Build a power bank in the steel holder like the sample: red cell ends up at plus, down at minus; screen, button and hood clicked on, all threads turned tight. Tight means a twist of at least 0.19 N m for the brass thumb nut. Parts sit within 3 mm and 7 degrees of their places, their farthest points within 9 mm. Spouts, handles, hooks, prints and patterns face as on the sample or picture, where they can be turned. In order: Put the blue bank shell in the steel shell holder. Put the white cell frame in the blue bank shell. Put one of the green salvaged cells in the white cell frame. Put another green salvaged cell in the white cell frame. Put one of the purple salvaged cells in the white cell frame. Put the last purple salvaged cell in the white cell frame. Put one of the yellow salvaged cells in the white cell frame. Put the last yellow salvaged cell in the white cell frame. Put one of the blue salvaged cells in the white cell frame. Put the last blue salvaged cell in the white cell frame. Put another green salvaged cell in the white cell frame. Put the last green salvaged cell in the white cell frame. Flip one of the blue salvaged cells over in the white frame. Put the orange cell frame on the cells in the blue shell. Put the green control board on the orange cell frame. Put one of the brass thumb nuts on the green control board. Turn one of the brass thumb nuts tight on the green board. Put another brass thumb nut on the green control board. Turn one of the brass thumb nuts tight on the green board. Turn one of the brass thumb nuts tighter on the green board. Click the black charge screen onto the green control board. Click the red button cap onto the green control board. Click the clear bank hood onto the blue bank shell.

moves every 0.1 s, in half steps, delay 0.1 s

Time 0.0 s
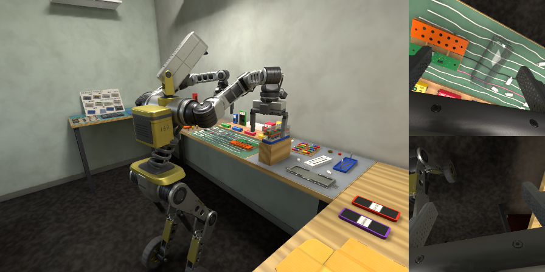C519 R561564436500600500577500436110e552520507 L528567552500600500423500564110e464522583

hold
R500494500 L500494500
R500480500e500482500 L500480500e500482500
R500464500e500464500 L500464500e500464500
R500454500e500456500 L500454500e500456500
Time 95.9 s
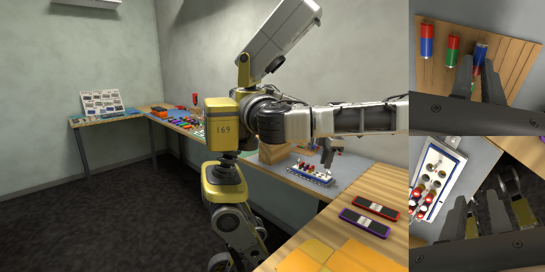C519 R617594428498600504486503401026e618527355 L653616524501600499428500431012e588538547

R548480562530494519500 L485450416475504477500
R549478564531494520500 L485456408472504474500
R551478562531494520500 L485460405472504474500
R551476562531494520500 L484460407472506474500
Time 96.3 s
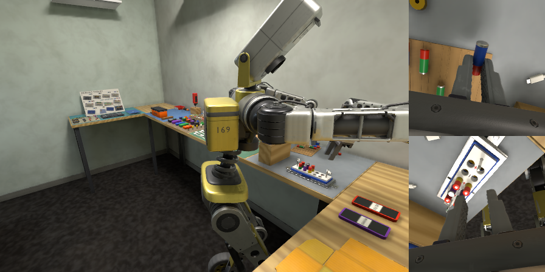C519 R628590440483595524488523403026e620533357 L650605507517597482426500433012e580536552

R551476562531494520500 L484460407472506474500
R549476561531494520500 L482458408472504474500e480498511
R551478560530494521500 L482458408472504474500e487498507
R551478557528496520500 L482460411472506474500e494502506
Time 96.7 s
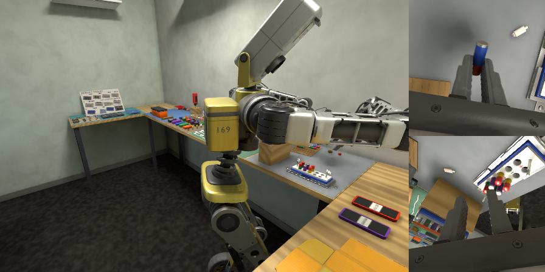C519 R639585454467583544488543410026e622540367 L646596486534586462424501435012e575536555

R538482544523498514500 L486468432477506480500
R525488528514498509500 L490478456486504489500
R513494513507500504500 L494490477493502493500
L499498493497500497500
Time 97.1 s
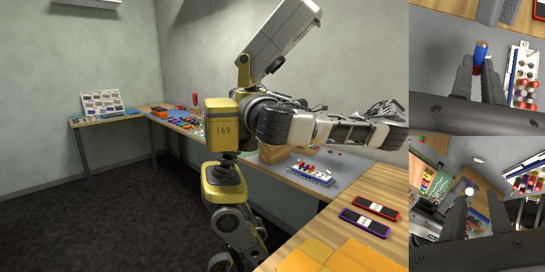C519 R647581463456570556485556418026e622545380 L642589471544573447422502438012e574537556

hold
hold
L501500501
R500502503
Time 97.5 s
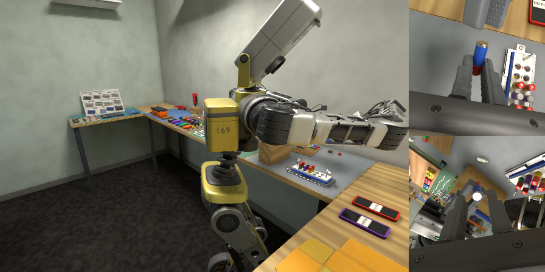C519 R648581464456569557484557419026e622545380 L642589470544571446422502438012e574537556

R494510508
R487518515
R486520517
R490518516
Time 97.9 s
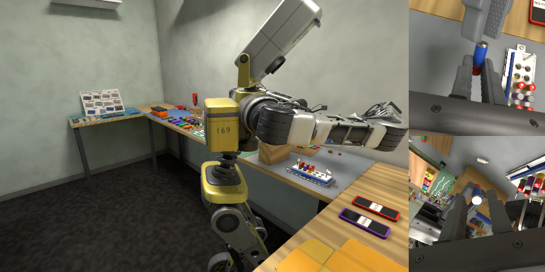C519 R646583466456569557484557419026e622546381 L642589470544572446422502438012e574537556

R494512508
hold
hold
R500500500500500497474
hold
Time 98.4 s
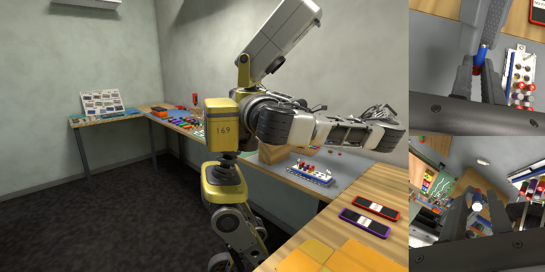C519 R645585468456570557484556419026e622547382 L642589470544572446422502438012e574537556

R500498500500500500500
hold
L500500500500500500512
hold
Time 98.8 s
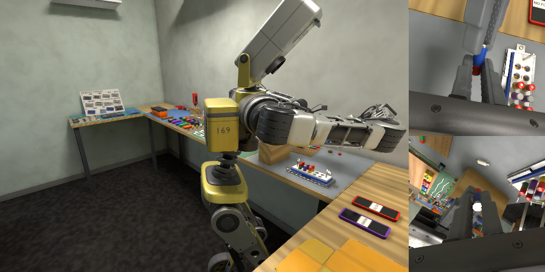C519 R645585468457570557485557419012e622547382 L642589470544572446421502438012e574537556

hold
hold
R500498497 L497500503
R506490489 L491500514
R510484482497500497500 L487504530
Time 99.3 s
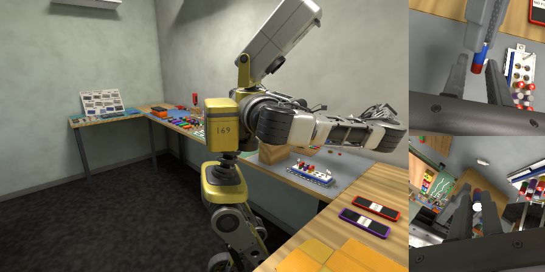C519 R645585467457570557484557419012e622547382 L642589471544572446421502438024e574537556

R496498476487502493500 L501514555500498500500
R476516470477504486500 L519524579500496500500
R466528469473506481500 L532528589500496500500
R462532470473506481500e503468469 L538530589500496500500
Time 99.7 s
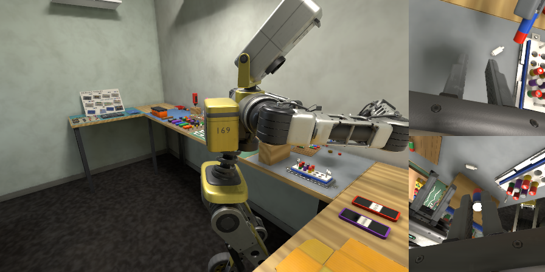C519 R643586462464579549487548413012e622544376 L644592484545572447423502437024e566538559

R462532473473504481500e500468477 L539532591500496500500
R462532473472504483500e500470489 L539532591
R462532473470506481500e500470494 L538530589500496500500
R463532472470506481500 L538532589
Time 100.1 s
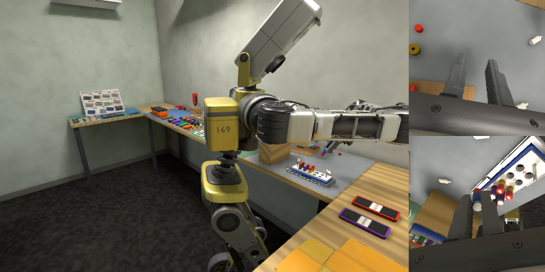C519 R634593456477592532488530405012e622537371 L653599504546571448424501435024e563540560

R462530473473504481500 L539530591499496499500
R462530473473504481500 L538530589499496499500
R462530473472506483500 L536530588500496500500
R465530473473506484500 L535530581500496500500
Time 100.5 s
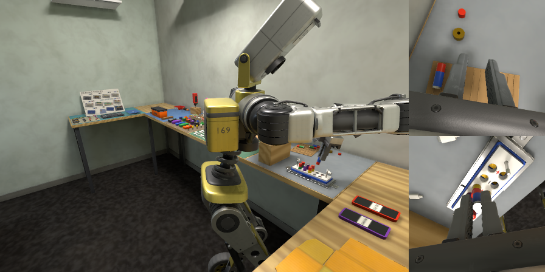C519 R626600450492599512487511401012e622532372 L661606524548571448426500432024e566544559

R476530481482504487500 L525532557
R487528490490502493500 L513530530
R496518496 L506518511
hold
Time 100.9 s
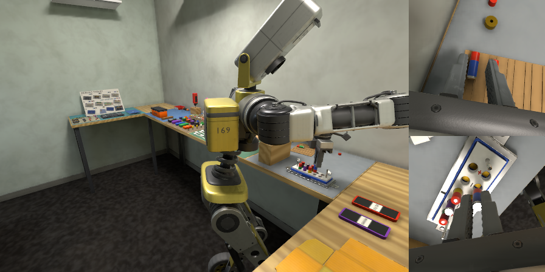C519 R621606446500600500485500401012e622530377 L666612534549571448427500431024e571549556

R500500500
hold
hold
R500506500499500499500
R501512501
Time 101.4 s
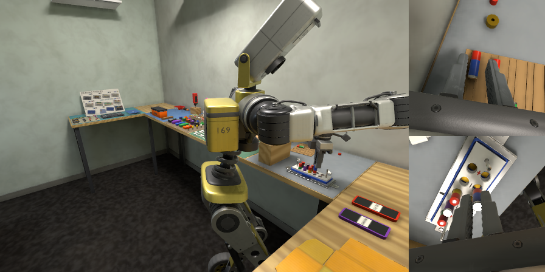C519 R621606446500600500485500401012e622530377 L666613534549571449427500431024e572549556

R501512501
R500510500501500499500
R500506500
hold
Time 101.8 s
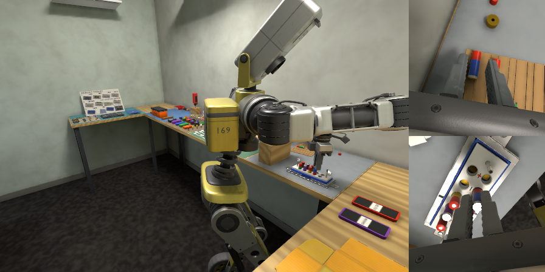C519 R621609446501600500485500401012e622531378 L666613534549571449427500431024e572549556

hold
hold
L500508500
L500516500500498500500
R500506500 L500522500
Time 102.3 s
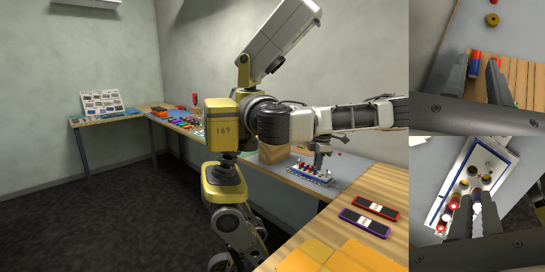C519 R621609446501600500485500401012e622531378 L666614534549571449427500431024e572549556

R500510500 L500522500
R500512500 L500520500
R500510500 L499516499
R500506500 L499510499
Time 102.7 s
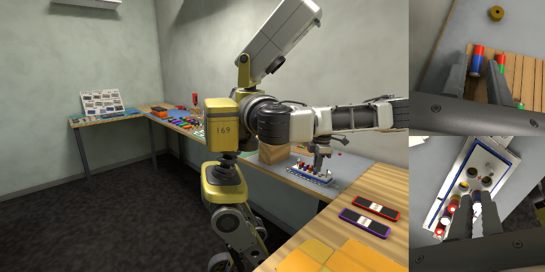C519 R621611446501600500485500401012e622532378 L666618534549571449428500431024e572551555

hold
hold
R500500500500500500510 L500500500500500500476
R500500500500500500504
hold
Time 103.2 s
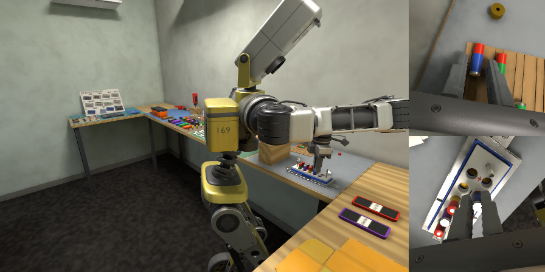C519 R621611446501600500485500401017e622533378 L666619534549571449428500431016e573552555

hold
R500498500 L500496500
R500488500 L500482500
R499474499 L499466496500500503500e496474507
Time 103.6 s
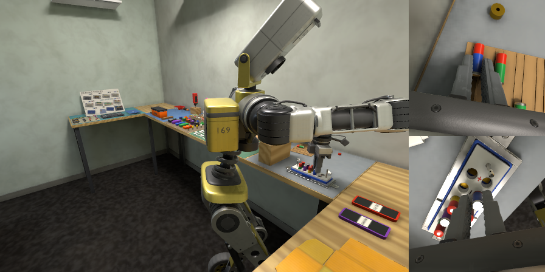C519 R621611446501600500485500401016e622533378 L666619534549571449428500431012e573552555

R492454489 L490454479506496511500
R483438477 L483452457510492521500
R476436467 L476470445513490527500
R473444462e492460463 L472492440514488531500
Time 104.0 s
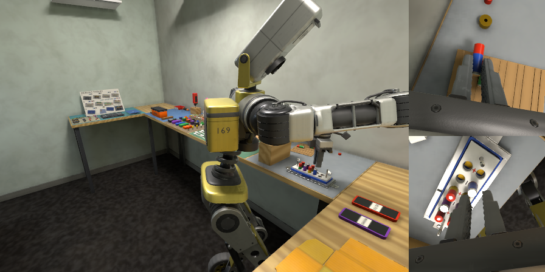C519 R619602444501600500485500401016e622527375 L664610529545576453430497428012e571544557

R479472470e493472473 L472502438513488533500
R486498483 L473502436514488531500
L472502438515486533500
L471500436515486533500
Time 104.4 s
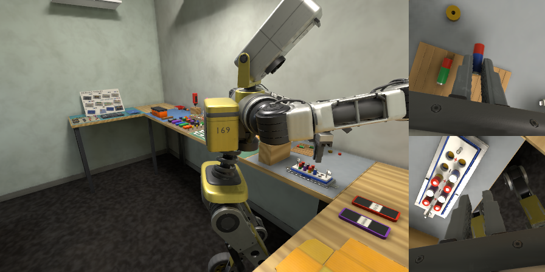C519 R615595438501600500485500401016e621522368 L657609516529590466438490422012e576538555

L469500438514488531500
L471500439514488531500
L469498438514488531500
L471498436514488531500
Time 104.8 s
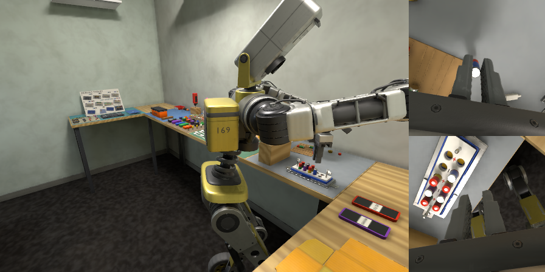C519 R615595438501600500485500401016e621522368 L651609502509597479449487415012e586534548

L471498436513486533500
L471496436514486531500
L469496435514488531500
L469496435514490531500e550494434
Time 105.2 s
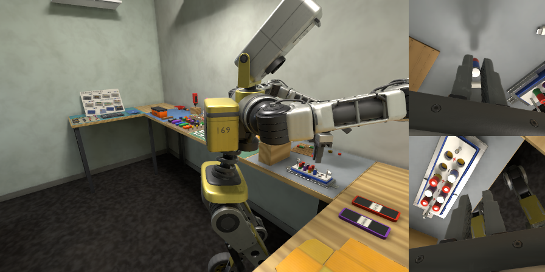C519 R615595438501600500485500401016e621522368 L644608488487599490461486409012e598531537

L471496436514488531500
L471494436514488531500
L469494435513488533500
L469494435514488531500
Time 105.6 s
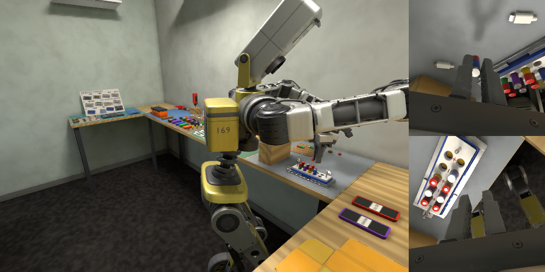C519 R615595438501600500485500401016e621522369 L637607474464593499472488405012e608531522

L471494436514488531500
L471494436514488531500
L472494435514488531500
L473496439514490528500
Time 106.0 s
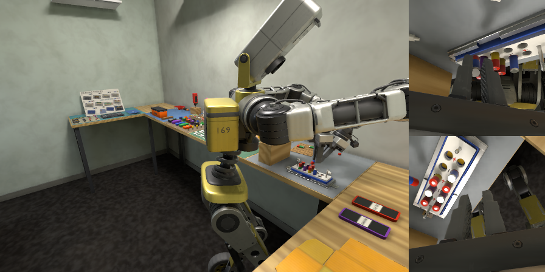C519 R615595438501600500485500401016e621522368 L630606460443582505484494402012e614536506

L480506455510492521500
L489516469503494511500
L496514490
hold
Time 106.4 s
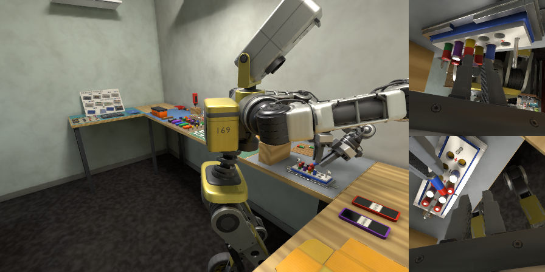C519 R615595438501600500485500401016e621522369 L626607450430571507490500401012e615542493

hold
L500504500
L500504500
L500502500500500500500
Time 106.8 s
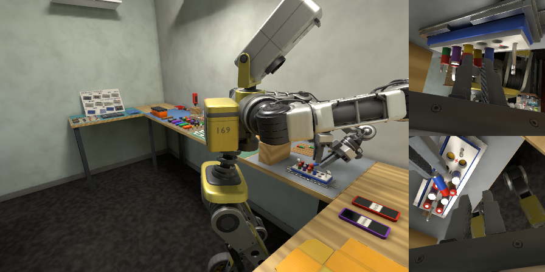C519 R615595438501600500485500401016e621522368 L626607450430571507490500401012e615543492

L500496500
L503492500500500503500
L510494501500500511500
L513502501501500521500
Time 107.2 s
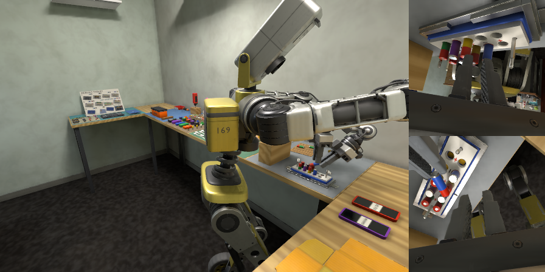C519 R615595438501600500485500401016e621522368 L626606450429570507490500400012e615543491

L506510503504500524500e495522424
L506508500503500517500e492506421
L514500497e490500439
L511504497499500499500e493502467
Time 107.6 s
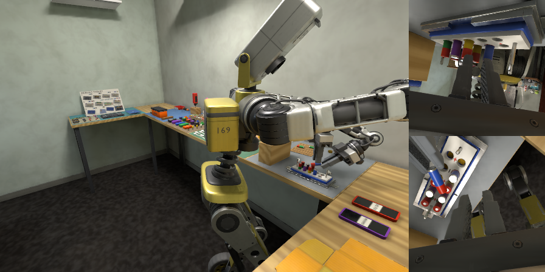C519 R615595438501600500485500401016e621522368 L628607450419558508490501400012e614548477

L504506499
hold
hold
hold
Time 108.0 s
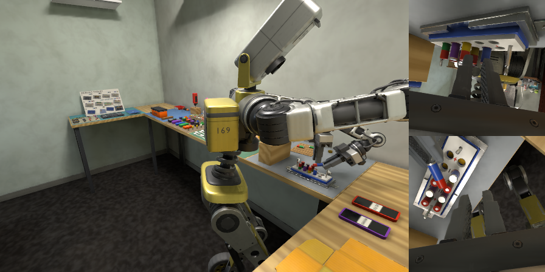C519 R615595438501600500485500401016e621522368 L629608449419558508490500400012e613548473

hold
L499506501
L499510501
L499512501
L500512500500500500510
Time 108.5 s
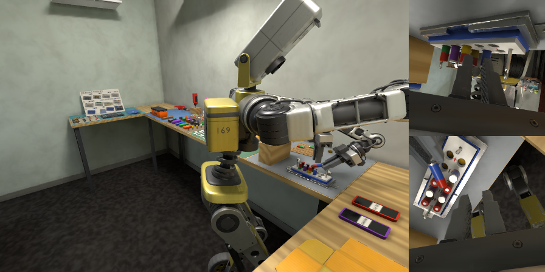C519 R615595438501600500485500401016e621522368 L629610449419558508490500400012e613549473

L500508500500500500504
L500502500
hold
L500496500
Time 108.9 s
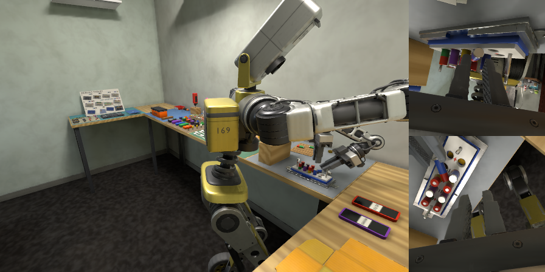C519 R615595438501600500485500401016e621522368 L629611449419558508490500400016e612551472

L501482499
L501464504500502500500
L505456531499508496500e515442547
L511458562497514492508e512440575
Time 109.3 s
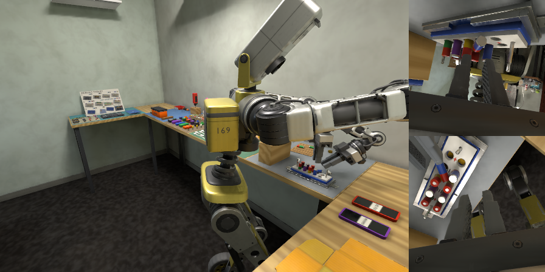C519 R615595438501600500485500401016e621522368 L629606450419558509489500401016e613547474

R500500500 L517478588494520489500e507458583
L518502603492524486500
L519514610493526484500
L521514612494528486500
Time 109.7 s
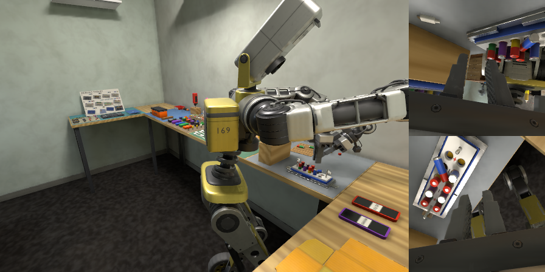C519 R615595438501600500485500401016e621522368 L633603470428567518473497404024e616536491

L519514610494528486500
L519514610493526484500e485484573
L519514610493526484500e483490573
L521514609493526484500e477496573
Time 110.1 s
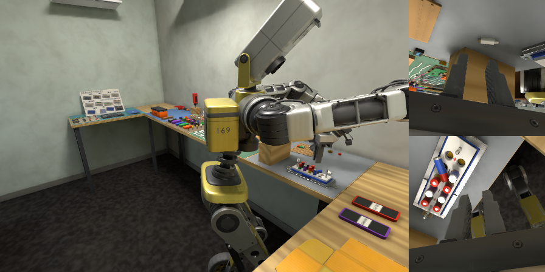C519 R615595438501600500485500401016e621522368 L637606495440575528454496411024e613531506

L521512609493526484500e471496573
L521512609494526486500e467500569
L521512606494526486500e464506566
L519516599494524486500e466510559
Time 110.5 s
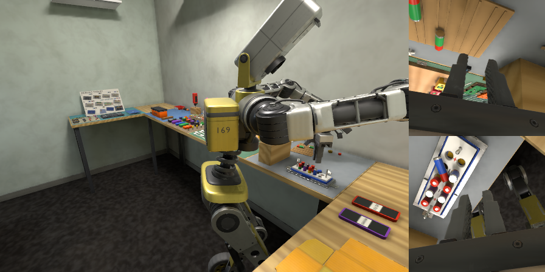C519 R615595438501600500485500401016e621522368 L643608519456583534436498423024e608530522

L515520572496518490500e473514541
L508524540497510494500e489520520
L501518516500504497500
hold
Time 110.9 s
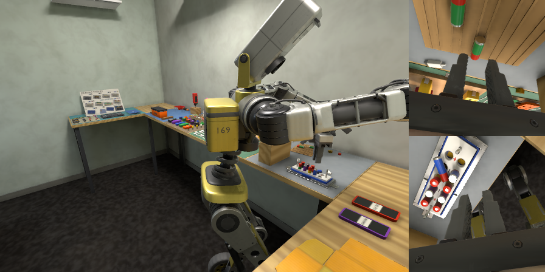C519 R615595438501600500485500401016e621522368 L645613532465587536428500431024e602534531

L500500500
hold
L500502500
L500514500
L499526499
